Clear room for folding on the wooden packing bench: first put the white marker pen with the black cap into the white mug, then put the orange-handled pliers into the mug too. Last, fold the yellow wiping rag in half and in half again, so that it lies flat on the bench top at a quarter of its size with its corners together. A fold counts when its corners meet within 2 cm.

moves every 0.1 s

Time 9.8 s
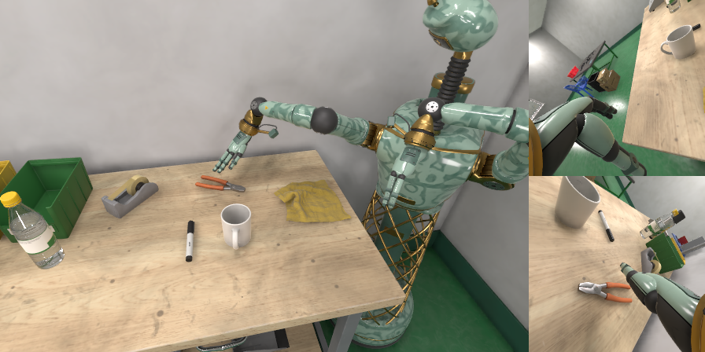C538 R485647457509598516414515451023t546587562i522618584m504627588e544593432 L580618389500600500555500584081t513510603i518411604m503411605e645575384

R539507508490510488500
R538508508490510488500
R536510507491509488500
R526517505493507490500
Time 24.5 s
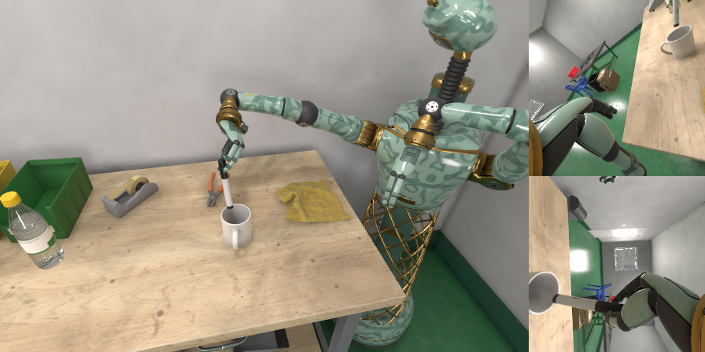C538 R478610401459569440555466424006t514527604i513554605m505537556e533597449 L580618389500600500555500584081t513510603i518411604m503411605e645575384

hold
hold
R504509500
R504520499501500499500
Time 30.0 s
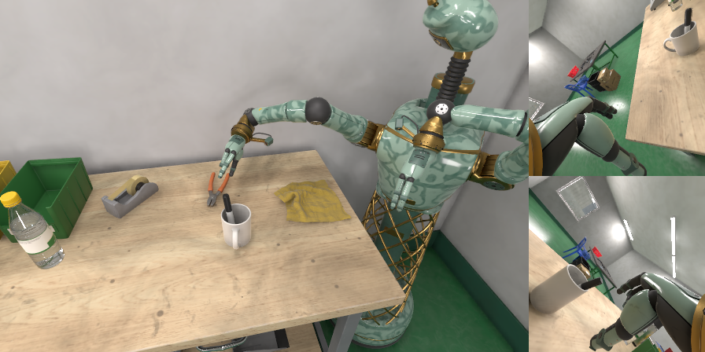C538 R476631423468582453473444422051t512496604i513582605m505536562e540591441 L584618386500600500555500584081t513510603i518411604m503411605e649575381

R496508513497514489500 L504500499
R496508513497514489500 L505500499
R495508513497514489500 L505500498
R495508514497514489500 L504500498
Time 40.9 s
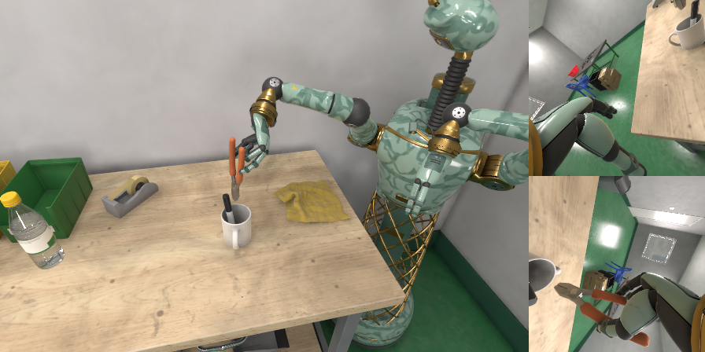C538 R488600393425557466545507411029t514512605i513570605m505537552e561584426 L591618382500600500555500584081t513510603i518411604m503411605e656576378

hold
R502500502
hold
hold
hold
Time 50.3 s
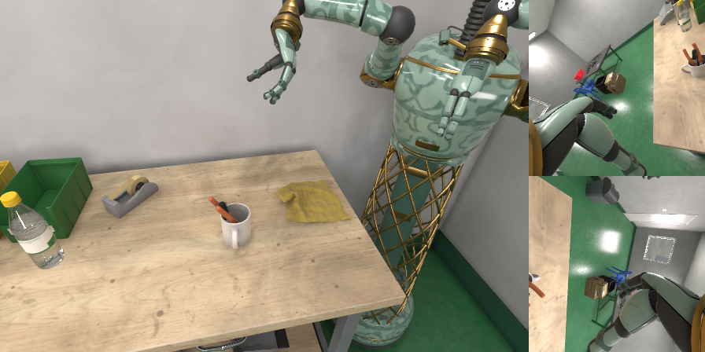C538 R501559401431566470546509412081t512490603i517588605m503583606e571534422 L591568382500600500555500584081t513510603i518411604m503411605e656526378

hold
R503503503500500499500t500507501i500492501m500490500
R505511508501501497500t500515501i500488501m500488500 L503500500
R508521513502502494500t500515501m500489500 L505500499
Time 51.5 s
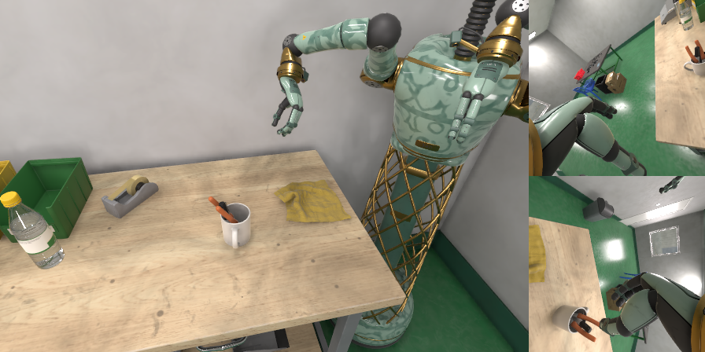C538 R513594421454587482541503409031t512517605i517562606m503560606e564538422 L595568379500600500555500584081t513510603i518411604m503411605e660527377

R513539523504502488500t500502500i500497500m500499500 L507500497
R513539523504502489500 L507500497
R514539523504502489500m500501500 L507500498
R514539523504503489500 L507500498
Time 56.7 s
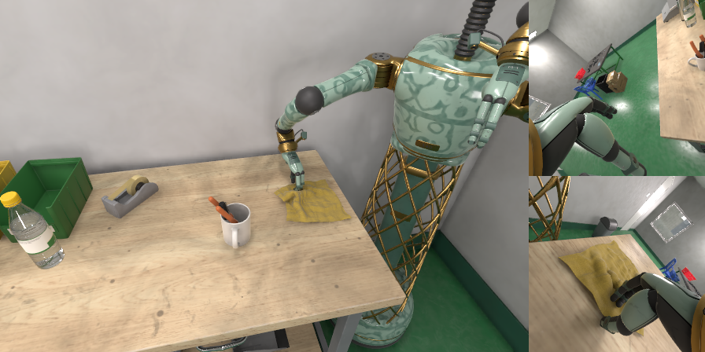C538 R530664450500600500532500405027t513519605i518559605m503559605e533582438 L602568375500600500555500584081t513510603i518411604m503411605e667530374

hold
R501503499500499500500t500504500i500497500m500497500
R502502498t500506500i500495500m500495500
R502502498i500495500
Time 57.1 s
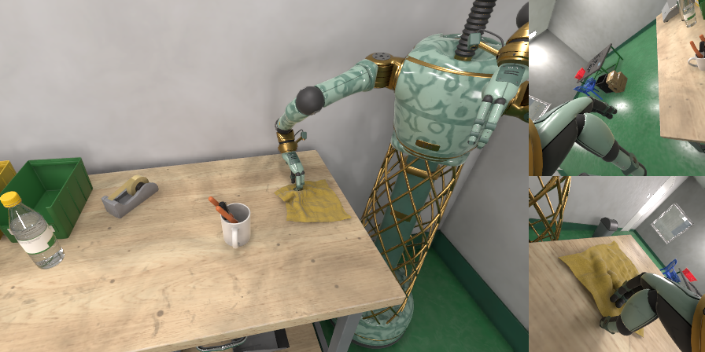C538 R530664450500600500532500405025t513519605i518557605m503557605e533582437 L602568375500600500555500584081t513510603i518411604m503411605e667530374

R502503497t500507499i500495500m500495500
R502503496t500507499i500495500m500495500
R502503496t500508499i500495500m500495500
R502502497i500495500m500495500
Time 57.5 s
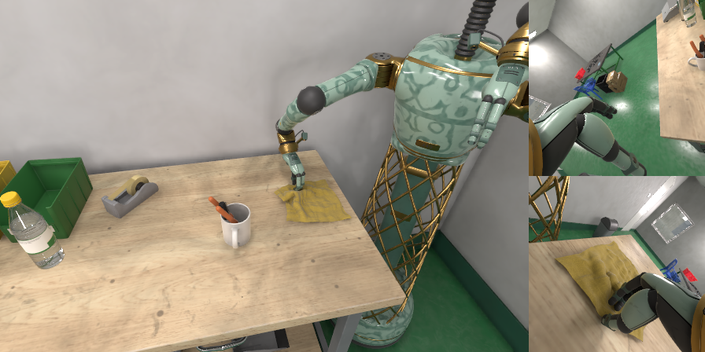C538 R530664449500600500532500405014t513524605i518550605m503550605e533582436 L602568375500600500555500584081t513510603i518411604m503411605e667530374

R502502497t500506500i500495500m500495500
R502502497t500505500i500495500m500495500
R502502498t500506500i500496500m500495500
R501502498t500508499i500495500m500495500
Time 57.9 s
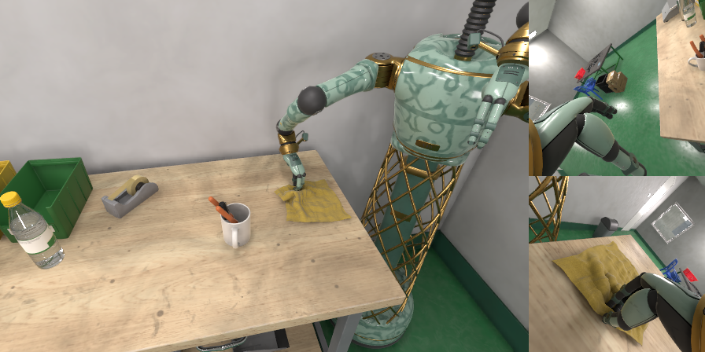C538 R531664448500600500532500405006t512526605i518544605m503545605e534581435 L602568375500600500555500584081t513510603i518411604m503411605e667530374

Rt500509499i500495499m500495500
Rt500510499i500495499m500495500
Rt500509499i500496499m500496500
Rt500510499
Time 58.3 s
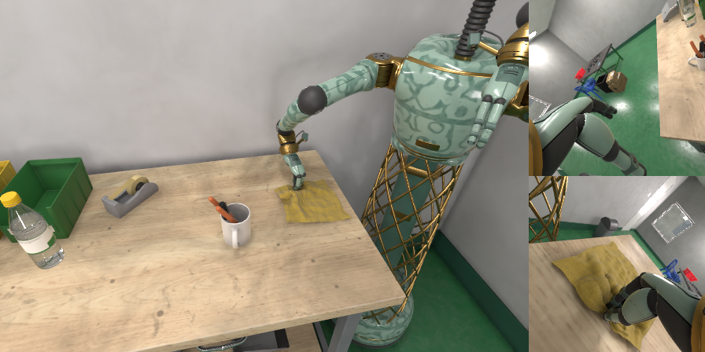C538 R530663448500600500532500405000t513530606i518541605m503540606e534581435 L602568375500600500555500584081t513510603i518411604m503411605e667530374

Ri499498499
R502500498500501500500t500513496i499495498m500497498
R504491495503501500500t501517495i498492497m501495498
R506481492507501501500t501519494i499490496m501495497
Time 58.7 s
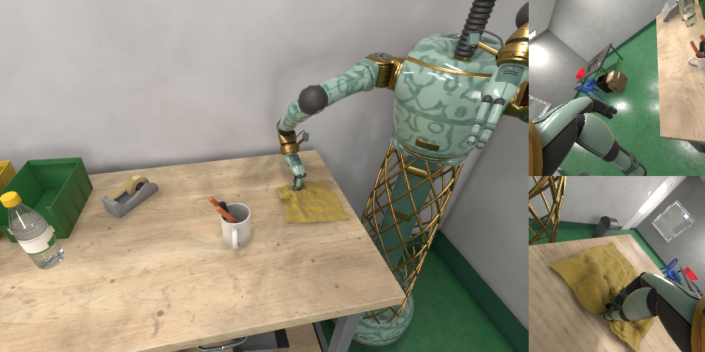C538 R531662446500600503532502405000t512531606i518540605m503539606e535579433 L601568375500600500555500584081t513510603i518411604m503411605e667530374

R508476489512502501500
R511476486514502501500
R513479484516502502500 L504500501
R513485484517503502500i495493497
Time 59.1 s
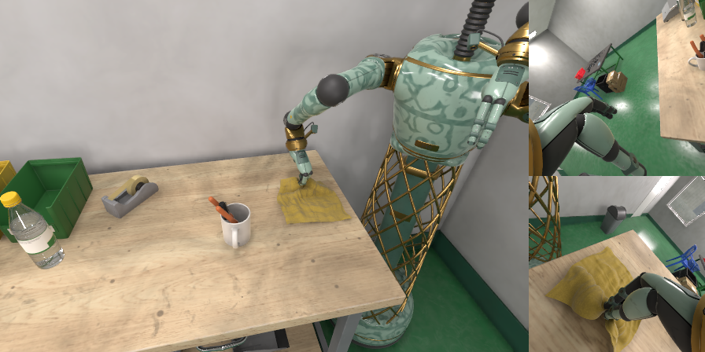C538 R535652441498597523529523407000t512532606i522539604m504540606e546567420 L602568375500600500555500584081t513510603i518411604m503411605e667530374

R512490483517503502500
R510494481517503501500
R509498480517503502500i498491496e534490486
R508501480516502502500e527491491
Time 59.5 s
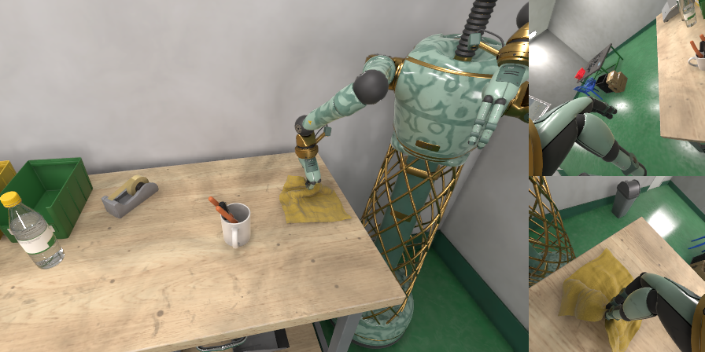C538 R539649433497588548524547415000t511533606i517540605m504540606e563561411 L602568375500600500555500584081t513510603i518411604m503411605e667529374

R506502481514502502500e520496494
R504503483512502502500e513501496
R503503488509502501500e508504497
R502502493506501501500e505505498
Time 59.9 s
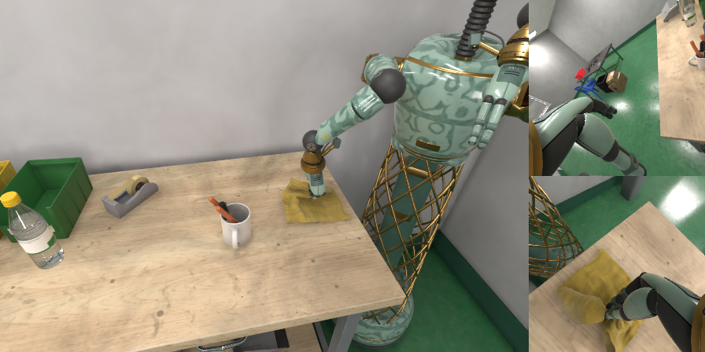C538 R541649426496577564520563425000t511533606i517541605m504540606e569561409 L602568375500600500555500584081t513510603i518411604m503411605e667529374

R501501497
hold
hold
hold
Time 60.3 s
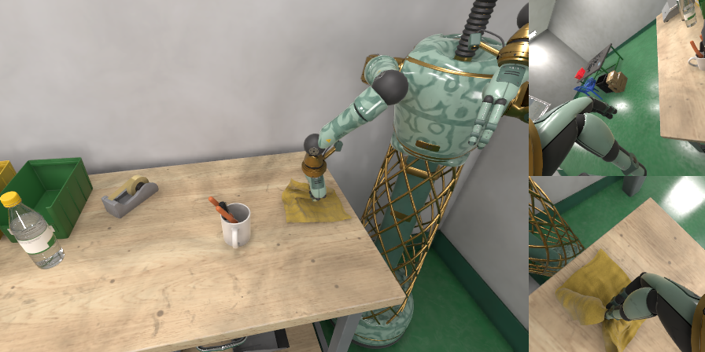C538 R541650425496575566520565427000t511533606i517541605m504540606e570561409 L602568375500600500555500584081t513510603i518411604m503411605e667530374

hold
hold
R501501502
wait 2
R500500502
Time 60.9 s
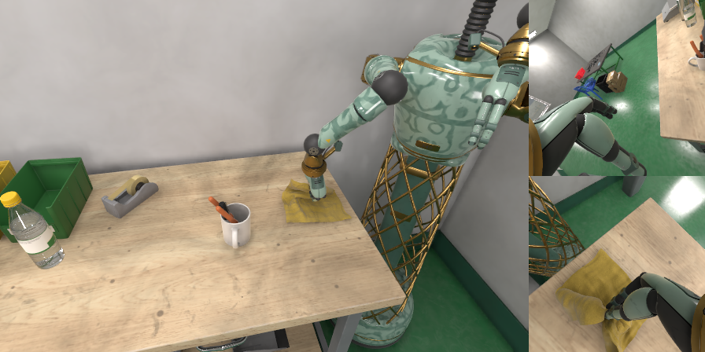C538 R541650425496575565520565426000t511533606i517541605m504540606e570561409 L602568375500600500555500584081t513510603i518411604m503411605e667530374

hold
R501501501
R501502499498498500500
R501504496495495499500e490496503
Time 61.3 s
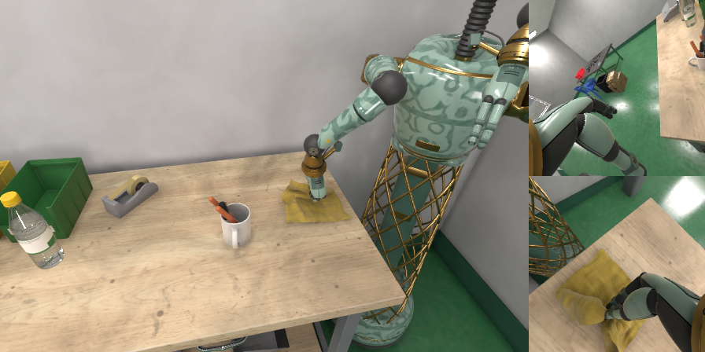C538 R541650425495576565521564426000t511533606i517541605m504540606e570561409 L602568375500600500555500584081t513510603i518411604m503411605e667530374

R501507494492492499500e483493506
R502509492490490499500e480493508
R502511491489490498500e476496510
R501512492488492498500
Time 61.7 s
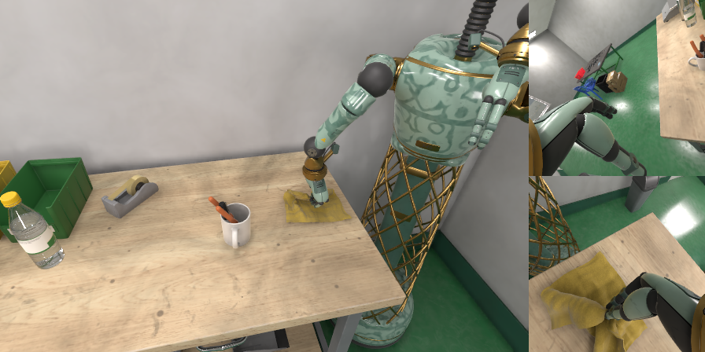C538 R541654421489584553532553422000t511533606i517541605m504540606e561558413 L602568375500600500555500584081t513510603i518411604m503411605e667530374

R501513494489494498500
R501513496490497498500
R501511498492499498500
R502508499495499499500
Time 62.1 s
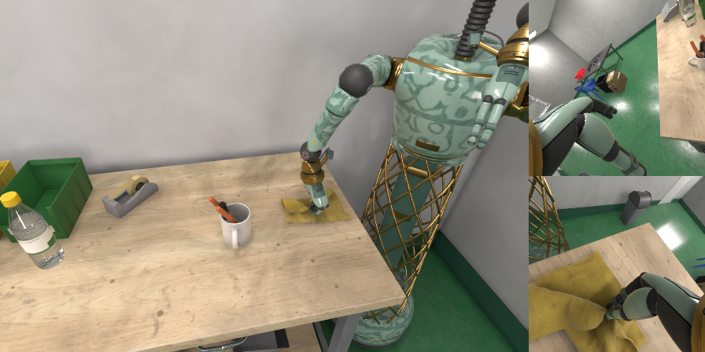C538 R541660418489591539538540417000t511533606i517541605m504540606e553561416 L602568375500600500555500584081t513510603i518411604m503411605e667529374

R502504500497499499500
hold
hold
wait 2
Rt503516495i500491496m500495497
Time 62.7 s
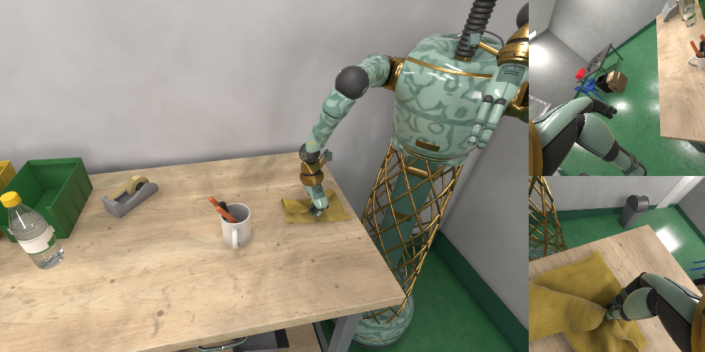C538 R541661418490592537539538416000t511533606i517541605m504540606e552562416 L602568375500600500555500584081t513510603i518411604m503411605e667529374

Rt502507497i501499499m500502499
Rt502494499i501512501m499514500
Rt501487499i500519501m500517500
Rt501484499i499518500m500516500
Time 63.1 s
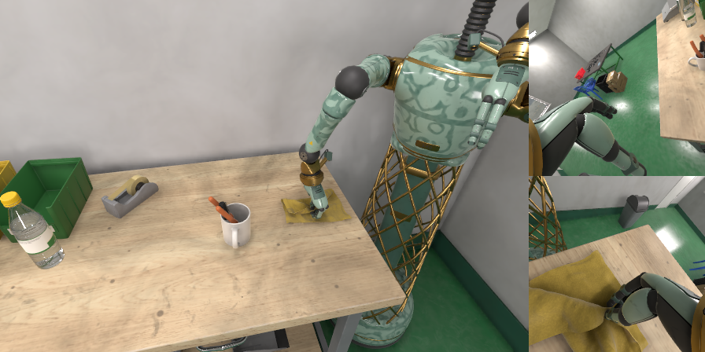C538 R541661418490592537539538416008t513529605i518549606m503550606e552562416 L602568375500600500555500584081t513510603i518411604m503411605e667529374

Rt500489499i499511499
Ri499504499
Rt500499500
hold
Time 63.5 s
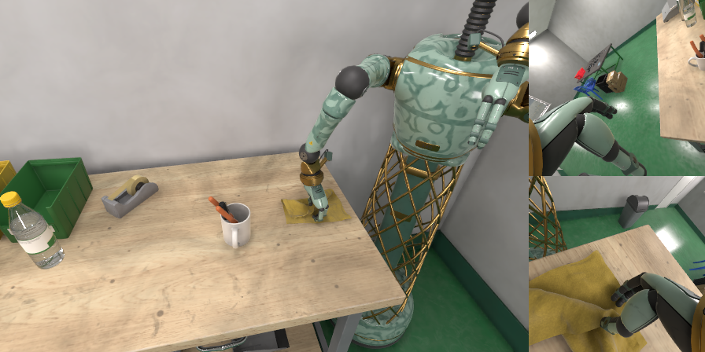C538 R541661418490592537539538416029t513519605i517560605m503560606e552562416 L602568375500600500555500584081t513510603i518411604m503411605e667529374

Ri500499500
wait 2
R503500501497503500500t500497500i500504501m500504500
R506499502494506499500
R508499502491509498500t500497500i500503500
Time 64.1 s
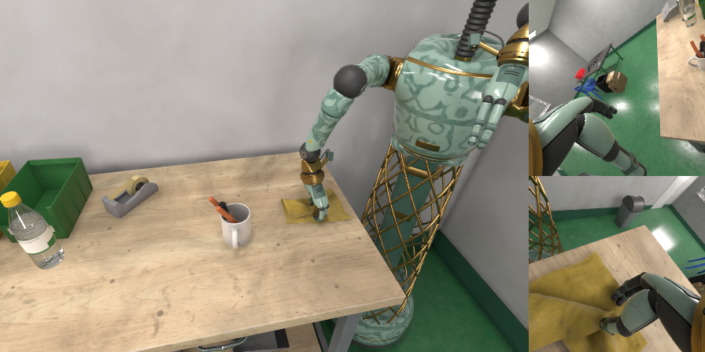C538 R542661418492594533536534413033t512517605i517562606m503562606e551561417 L602568375500600500555500584081t513510603i518411604m503411605e667529374

R510500501489511498500
R513500501490510499500
R516500500492508499500
R520500498494505499500
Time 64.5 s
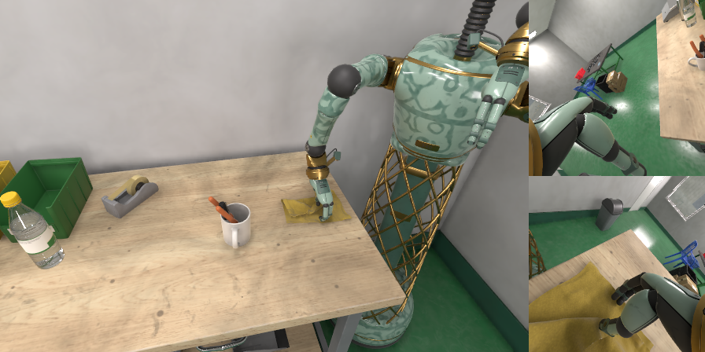C538 R547661417498598520523520405035t512516605i517563605m503564606e548562419 L602568375500600500555500584081t513510603i518411604m503411605e667529374

R523500497
R526500497499501500500
R526500497
R526500496
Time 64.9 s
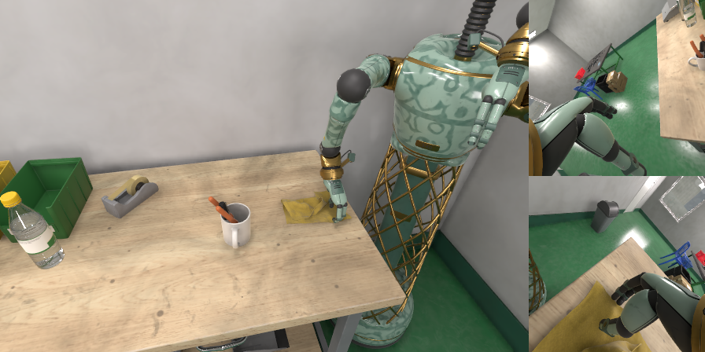C538 R557661415498598517520517404035t512516605i517563605m503564606e554563415 L602568375500600500555500584081t513510603i518411604m503411605e667529374

R525498496
R521491498
R515484499e507483500
R505475501e495474510
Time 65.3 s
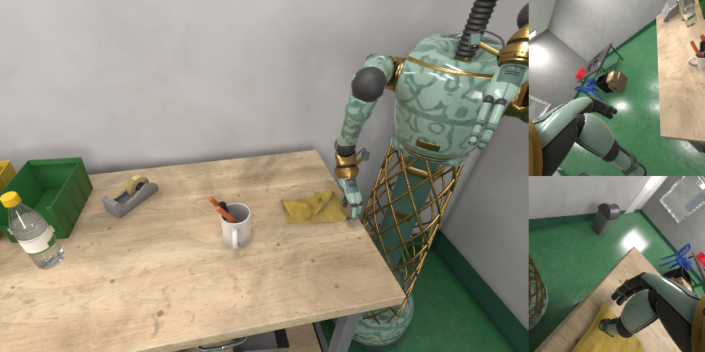C538 R566657414498598517521517404035t512516605i517563605m503564606e560560413 L602568375500600500555500584081t513510603i518411604m503411605e667529374

R493470504498500499500
R475476507496500499500
R459485511494500500500
R451491514494500500500
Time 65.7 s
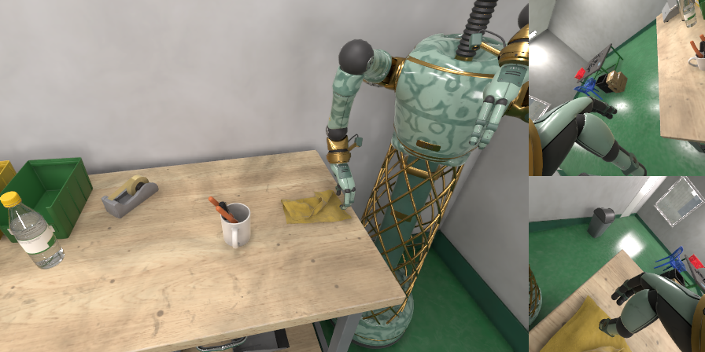C538 R557647416499599512521512403035t512516605i517563605m503564606e550549422 L602568375500600500555500584081t513510603i518411604m503411605e667529374

R450493514494500500500
R454494513494500500500
R461495512494500500500
R471496510496500500500
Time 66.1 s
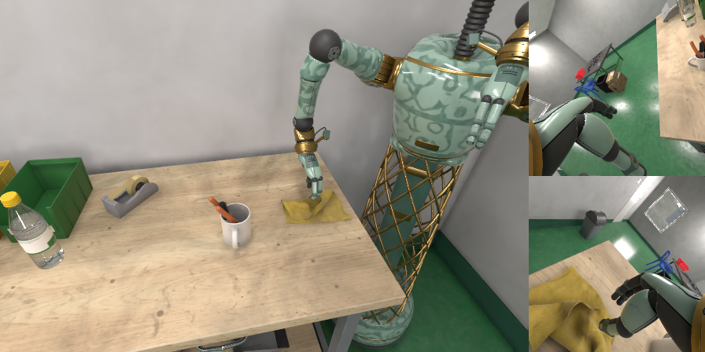C538 R536645421500600502520502402035t512516605i517563605m503564606e538548437 L601568375500600500555500584081t513510603i518411604m503411605e667529374

R481497506498500501500
R492498503499500501500
R499499501
hold
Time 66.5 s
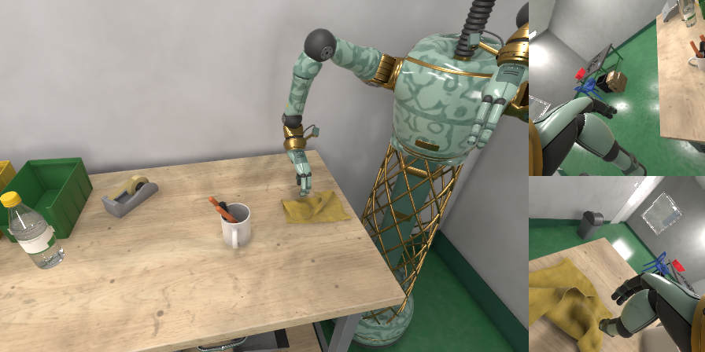C538 R531644423500600500520500402035t512516605i517563605m503564606e536548439 L602568375500600500555500584081t513510603i518411604m503411605e667530374

hold
hold
hold
R502499500
R502499499
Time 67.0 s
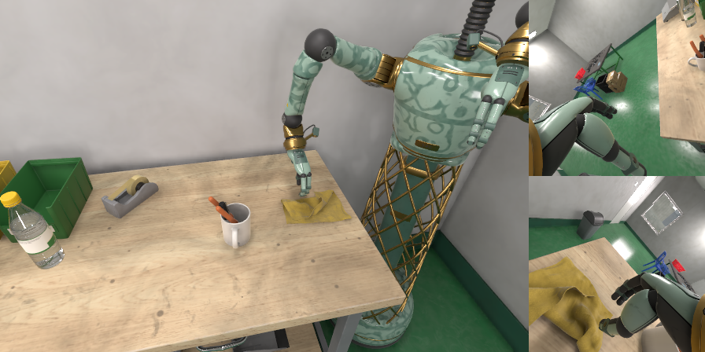C538 R531644423500600500520500402035t512516605i517563605m503564606e536548439 L602568375500600500555500584081t513510603i518411604m503411605e667529374

hold
R502500500
hold
hold
R503501502499497499500
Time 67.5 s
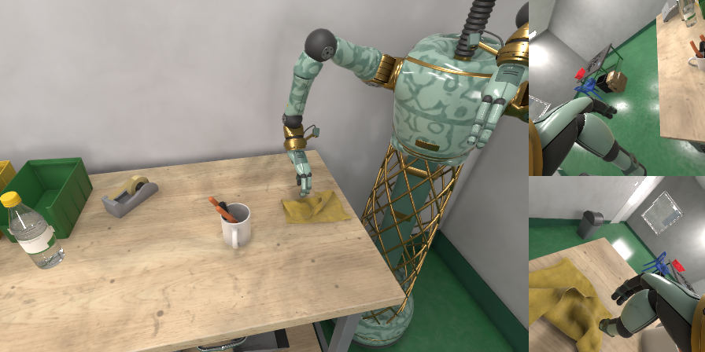C538 R531644422500600500521500402035t512516605i517563605m503564606e536548439 L602568375500600500555500584081t513510603i518411604m503411605e667529374

R504502504498493498500
R505503505496489497500
R505504507495486496500
R506504508495484495500
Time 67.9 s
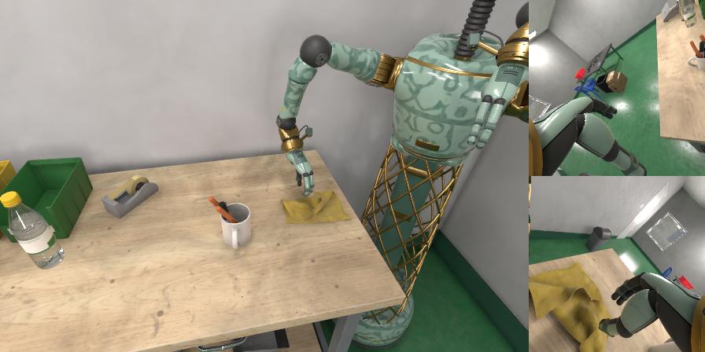C538 R532645425506600494538492408035t512516605i517563605m503564606e534552440 L602568375500600500555500584081t513510603i518411604m503411605e667529374

R506505508496484495500
R507505508496484495500
R507505508495484495500
R507505508495484495500
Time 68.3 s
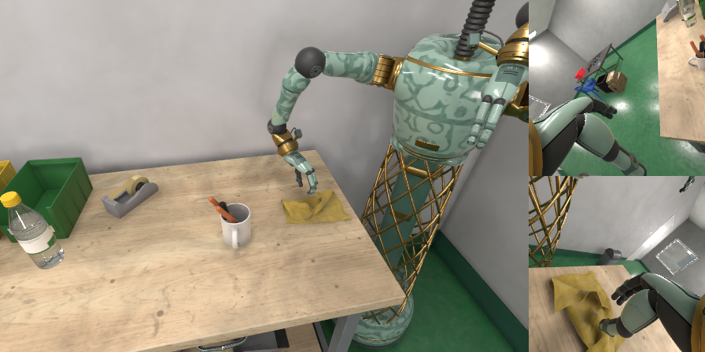C538 R535648428516598490558482421035t512516605i517563605m503564606e531559441 L602568375500600500555500584081t513510603i518411604m503411605e667530374

R506505507495483495500
R506505507495483495500
R506504508496484495500
R506504508496484495500
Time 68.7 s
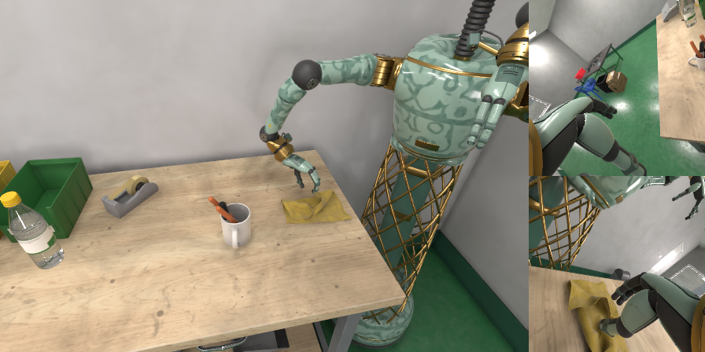C538 R537650431526596488574472439035t512516605i517563605m503564606e530566441 L602568375500600500555500584081t513510603i518411604m503411605e667530374

R506505508495484495500
R507505507495484496500
R507505507495484496500
R506505507495484495500
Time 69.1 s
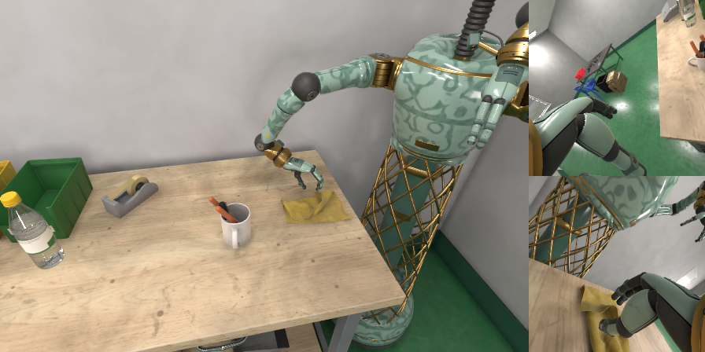C538 R540652434536593489584462462035t512516605i517563605m503564606e530574440 L602568375500600500555500584081t513510603i518411604m503411605e667530374

R506505507495485495500
R506506506496486496500
R506507505496488497500
R507512504498492498500
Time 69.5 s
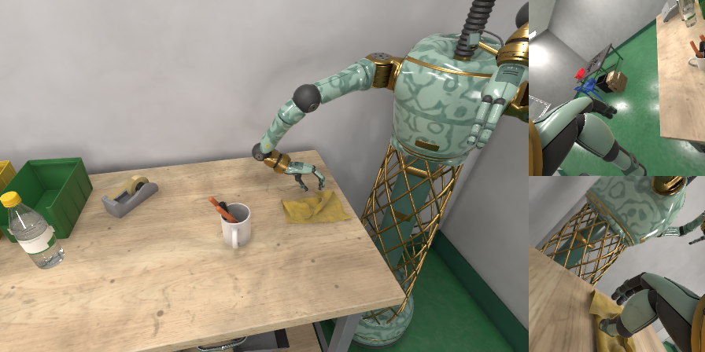C538 R542655436544590491588455481035t512516605i517563605m503564606e532581440 L602568375500600500555500584081t513510603i518411604m503411605e667530374

R508517502499495499500
R509515501
R510510501
R512505502
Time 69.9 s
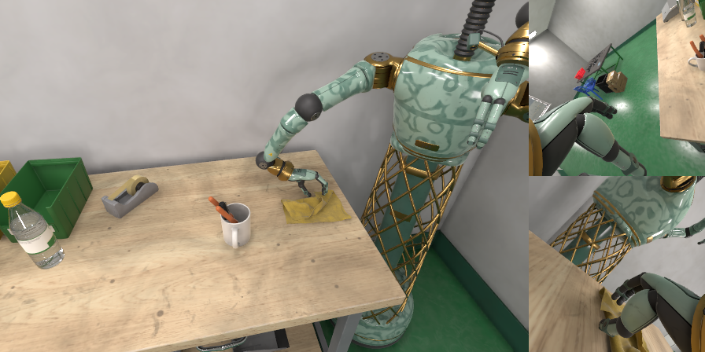C538 R545661437545589492588455484035t512516605i517563605m503564606e533588439 L602568375500600500555500584081t513510603i518411604m503411605e667529374

R514501503
R514499502
R513497501
R512494500
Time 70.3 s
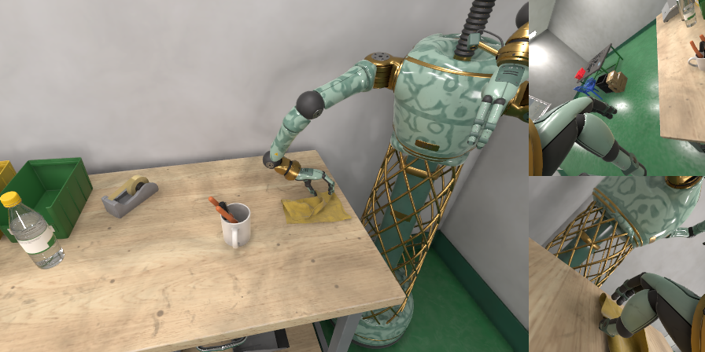C538 R551660437544589492588455484035t512516605i517563605m503564606e534585437 L602568375500600500555500584081t513510603i518411604m503411605e667529374

R509493498
R506495498
R503498500
hold
hold
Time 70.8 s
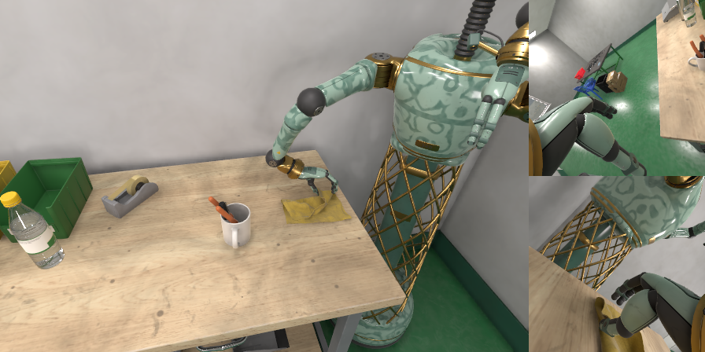C538 R552659437544589492588455484035t512516605i517563605m503564606e534582436 L602568375500600500555500584081t513510603i518411604m503411605e667529374

R500500500t500506500i500495500m500494500
hold
R500501501m500494500
R499501501t500505500i500495500m500494500
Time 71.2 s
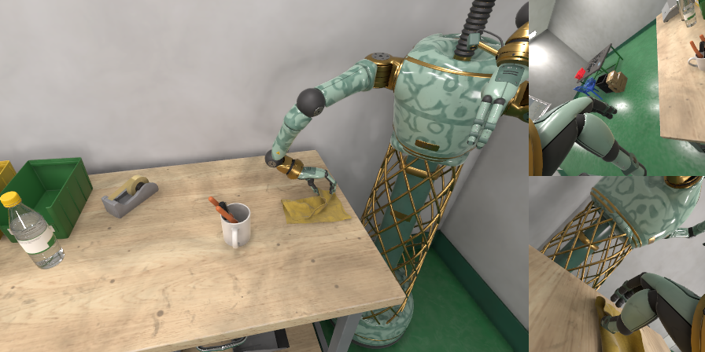C538 R552659437544589492588455484025t513521605i517558605m503558606e534583436 L602568375500600500555500584081t513510603i518411604m503411605e667529374

R499501501t500504500i500495500m500494500
R499501501t500504500m500494500
R499501500t500504500i500495500m500494500
R499501500t500505500i500495500m500494500
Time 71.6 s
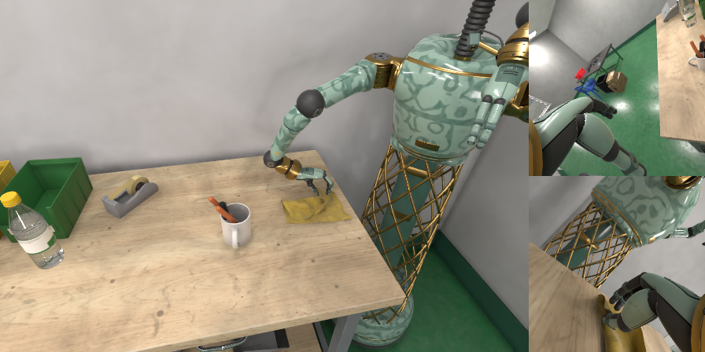C538 R551660437545589492588455484014t513525605i517553605m503551606e534584437 L602568375500600500555500584081t513510603i518411604m503411605e667529374

R499502501t500505500i500495500m500494500
Rt500505500i500495500m500494499
R500501500t500505500i500495500m500494499
R499501500t500505500i500495500m500494500
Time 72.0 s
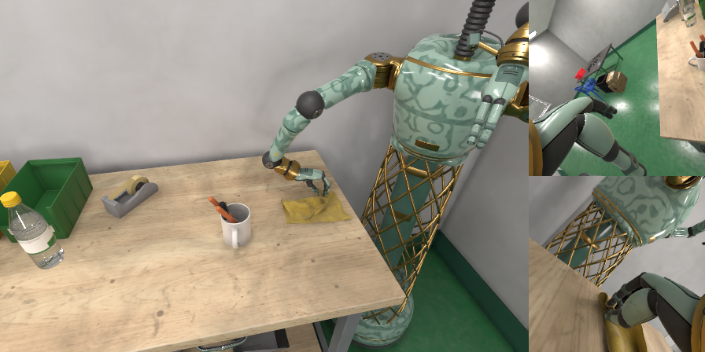C538 R550661437545589492588455484002t513531605i517547606m503544605e534585437 L602568375500600500555500584081t513510603i518411604m503411605e667529374

Rt500505500i500494500m500495500
Rt500505500i500494499m500495500
Rt500507499i500493498
Ri500496499m500498499
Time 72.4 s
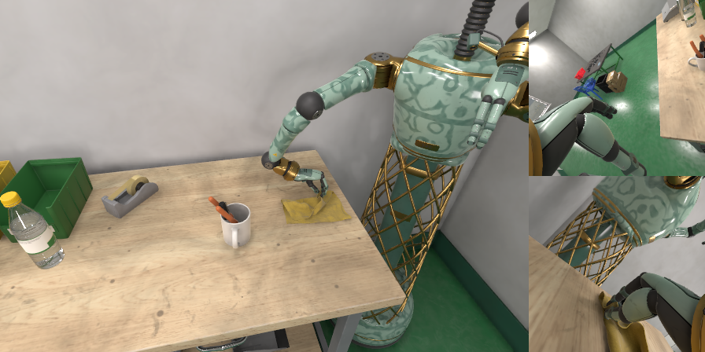C538 R549661437544589492588455484000t513532606i518544606m503540606e534586437 L602568375500600500555500584081t513510603i518411604m503411605e667529374

Rt500510497i500494498m501496498
Rt501514495i499491496m501495497
R502496500500502503500t501515494i499489496m501494497
R503491499501504506500
R503486498503505510500e497469495
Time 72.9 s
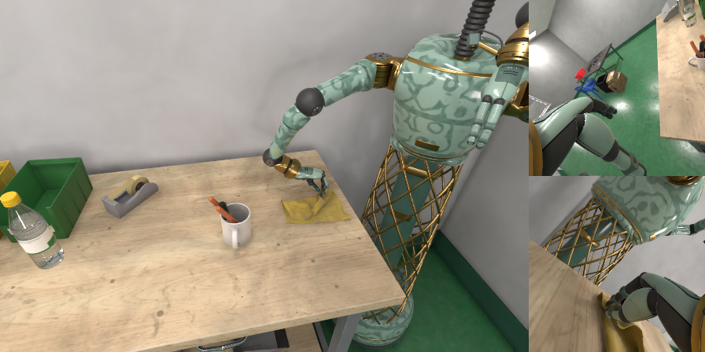C538 R549659437540591491589459481000t513534605i519544606m504539606e533581436 L602568375500600500555500584081t513510603i518411604m503411605e667529374

R504483498504507513500e499461494
R505483497504508514500
R506485496505509514500
R507488495505510513500
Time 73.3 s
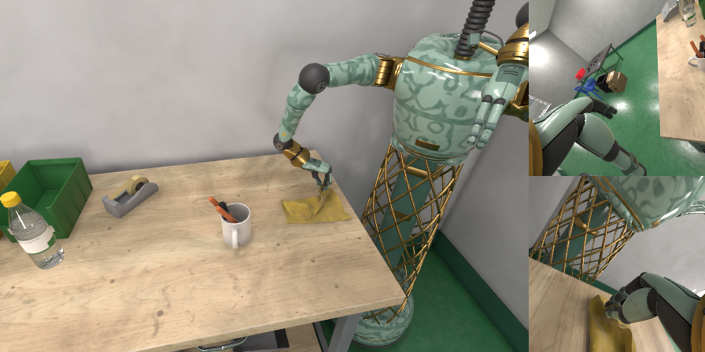C538 R550653435520598494593479468000t513534605i520543606m504539606e534564434 L602568375500600500555500584081t513510603i518411604m503411605e667529374

R508491494506511512500
R508493493506511511500
R508494493506511511500
R509495492506511512500
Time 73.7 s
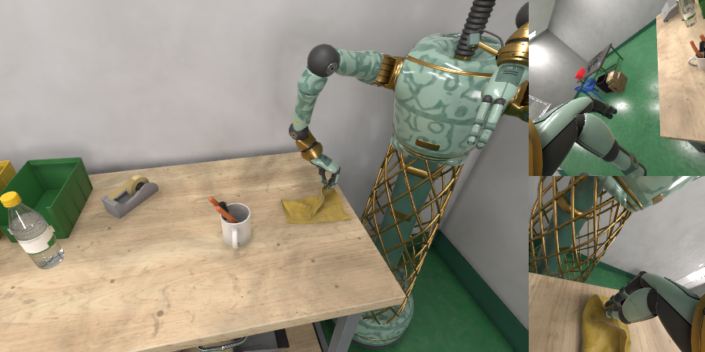C538 R552649432501600501588499452000t513534605i520543606m504539606e538554432 L602568375500600500555500584081t513510603i518411604m503411605e667529374

R509495492506511512500
R509496492507512511500
R509498492507512510500
R508500492507512509500
